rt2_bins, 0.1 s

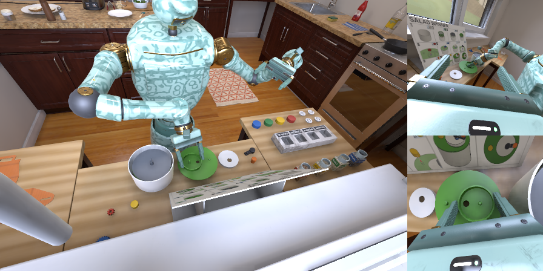R 547 -22 846, 58 11 -81, 16 -99 -1, 80. L 395 338 1084, 48 -87 -7, -86 -49 14, 110. Camera 934 -152 1459, -61 26 -75, 31 95 8

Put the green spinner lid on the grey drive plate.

0 128 130 145 128 128 128 94 128 128 128 128 128 128 0
